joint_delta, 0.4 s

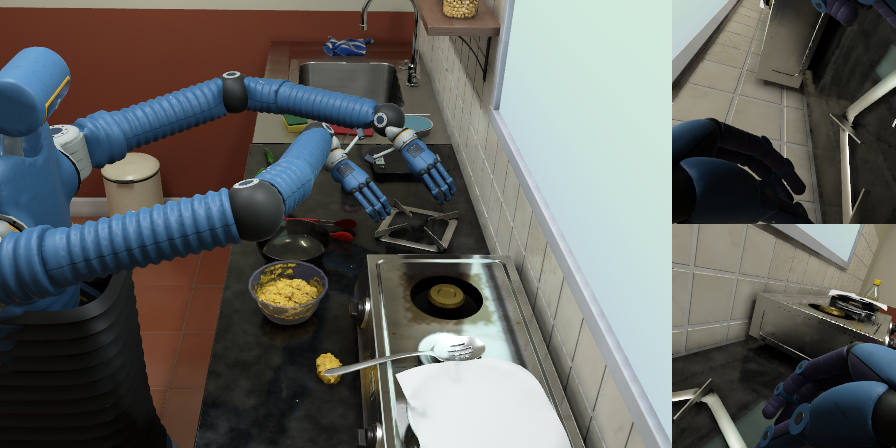R joints 113 -3 -102 80 -126 116 -26, 830 171 78, 57 -10 -82, 24 -93 28, 28, tips 15 20 144, 23 63 142, 6 63 142, -10 63 138. L joints 104 46 -90 81 112 -35 -57, 981 239 78, 55 -10 -83, -25 93 -28, 28, tips 15 -19 144, 23 -62 142, 6 -63 142, -10 -63 137. Torso joints 222. Camera 678 -1351 989, 2 85 -53, 100 -2 2

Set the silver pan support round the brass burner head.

R497497498495499499501496t500503500i500498500m500499499r500498500 L495499502497500502496498t500498500i499500500m500501500r500502500
